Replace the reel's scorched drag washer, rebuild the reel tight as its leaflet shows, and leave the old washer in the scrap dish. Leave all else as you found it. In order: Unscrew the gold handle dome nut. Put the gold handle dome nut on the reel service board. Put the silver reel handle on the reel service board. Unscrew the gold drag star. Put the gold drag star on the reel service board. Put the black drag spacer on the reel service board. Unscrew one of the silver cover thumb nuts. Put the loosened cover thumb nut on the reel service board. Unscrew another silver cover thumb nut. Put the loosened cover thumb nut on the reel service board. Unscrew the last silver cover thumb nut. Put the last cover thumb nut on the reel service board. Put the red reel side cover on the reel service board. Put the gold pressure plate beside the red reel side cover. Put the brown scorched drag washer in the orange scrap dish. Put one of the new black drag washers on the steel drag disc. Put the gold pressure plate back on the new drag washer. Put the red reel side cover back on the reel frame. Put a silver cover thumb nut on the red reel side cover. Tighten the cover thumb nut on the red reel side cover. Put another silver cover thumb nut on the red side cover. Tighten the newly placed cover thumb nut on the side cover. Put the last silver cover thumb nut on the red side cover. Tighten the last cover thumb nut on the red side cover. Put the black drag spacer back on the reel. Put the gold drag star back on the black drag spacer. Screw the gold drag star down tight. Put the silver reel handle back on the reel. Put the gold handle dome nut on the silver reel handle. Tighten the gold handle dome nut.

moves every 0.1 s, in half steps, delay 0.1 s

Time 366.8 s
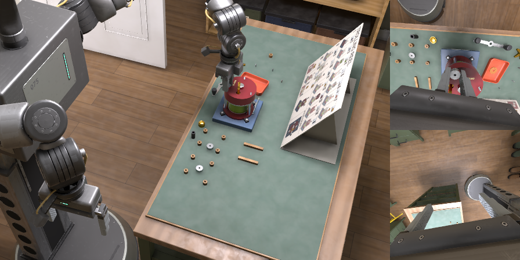C549 R442746389500600500403500526110e379674386 L531821571500600500567500574022e495726613

L500500500500628500500
L500500500501628498500e500502500
L500500500501628498500
L500500500500628500500
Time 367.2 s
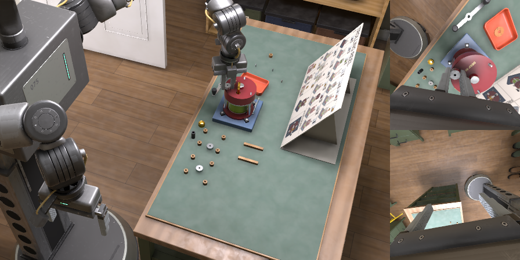C549 R442746389500600500403500526110e379674386 L531821571500600500600500506022e495726613

L500500500500628500500
L500500500500620500511
L500500500500580500500
hold
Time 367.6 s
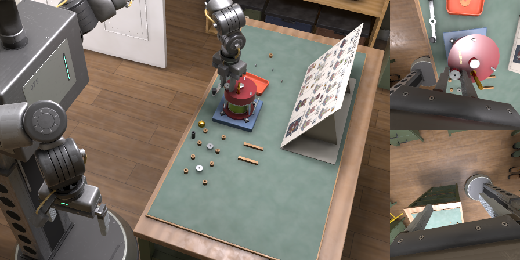C549 R442746389500600500403500526110e379674386 L531821571500600500572500430033e495725613

hold
hold
hold
L500500500500454500500
L500500500500408500500
